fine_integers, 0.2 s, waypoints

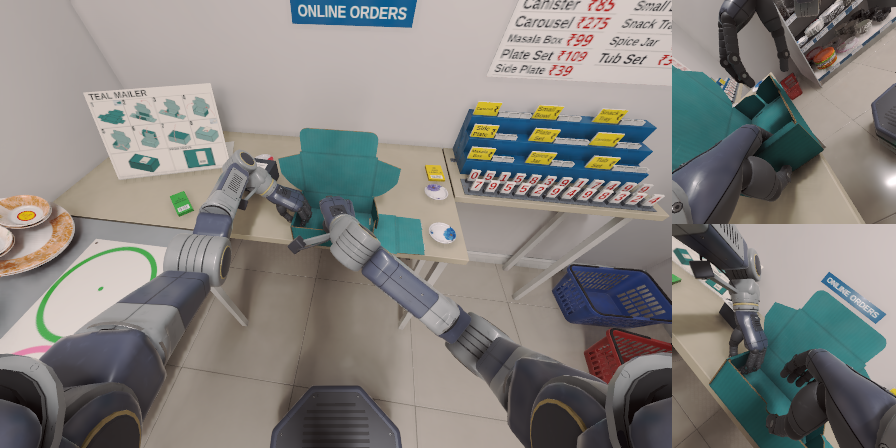R 529 21 971, 37 9 -92, 90 19 38, 55, tips 15 12 125, 21 83 126, 4 82 125, -13 83 122, -28 83 109. L 613 127 874, 0 -9 -100, 13 99 -9, 3, tips 17 -47 119, 21 -65 124, 4 -65 123, -12 -66 121, -27 -67 109. Base. Head 0 50. Camera 108 1 1471, 64 0 -77, 0 -100 0
52900,2096,97087,18074,22256,4519,5520,1480,1225,12467,2058,8283,12557,405,8206,12544,-1259,8280,12182,-2754,8340,10907,61296,12731,87356,2046,31216,-1359,328,1650,-4672,11905,2105,-6456,12360,448,-6544,12317,-1195,-6572,12061,-2729,-6681,10879,0,0,0,-15,8739

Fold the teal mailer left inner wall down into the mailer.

52258,4457,96522,17141,22606,5109,4242,1531,1966,12367,2058,7854,12509,404,7979,12492,-1300,8112,12180,-2764,8358,10906,61049,12557,86055,2019,31332,-1210,46,1885,-6529,10937,2050,-5205,12023,455,-6073,12177,-1181,-6288,11995,-2750,-6634,10868,0,6,0,-13,8735
